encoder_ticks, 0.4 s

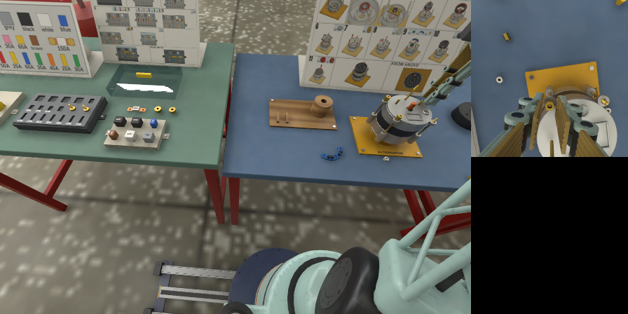R joints 33 27 109 0 45 -106, 611 -379 977, 0 0 -100, -95 30 1, 20. Torso joints 28. Base. Camera 49 214 1443, 53 3 -85, 7 -100 0
2425,2351,3283,2049,2562,843,20,28,0,0,2048

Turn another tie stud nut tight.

2426,2350,3285,2052,2556,535,20,28,0,0,2048
